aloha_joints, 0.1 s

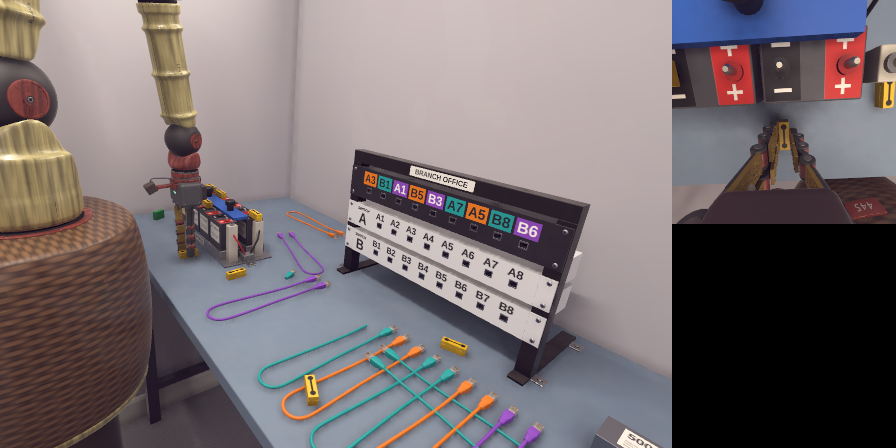R joints -18 6 51 112 0 10 28, 368 112 27, 0 0 -100, -18 -98 0, 15. Torso joints 316. Base. Camera -89 -748 440, 73 60 -33, 65 -75 9
[-0.316, 0.101, 0.889, 1.963, 0.005, 0.182, 0.493, 0.12, 0.316, 0.000, 0.000, 0.000]

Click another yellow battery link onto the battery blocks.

[-0.316, 0.062, 0.863, 1.988, 0.002, 0.224, 0.427, 0.00, 0.316, 0.000, 0.000, 0.000]
